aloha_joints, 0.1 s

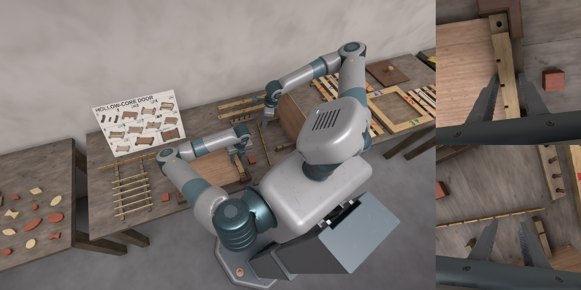R joints 102 55 -125 127 80 -66 27, 463 -298 943, 0 0 -100, 71 -70 0, 40. L joints 62 9 -92 115 62 -96 90, 392 -58 865, 0 0 -100, -25 -97 0, 40. Torso joints 792. Base. Camera 15 349 1904, 42 -31 -85, -57 -82 2
[1.084, 0.162, -1.606, 2.014, 1.084, -1.670, 1.578, 0.32, 1.783, 0.967, -2.180, 2.222, 1.396, -1.156, 0.466, 0.31, 0.792, 0.000, 0.000, 0.000]

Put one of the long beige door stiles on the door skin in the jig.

[1.135, 0.170, -1.568, 2.060, 1.153, -1.704, 1.604, 0.32, 1.788, 0.952, -2.173, 2.112, 1.450, -1.144, 0.263, 0.41, 0.791, 0.000, 0.000, 0.000]
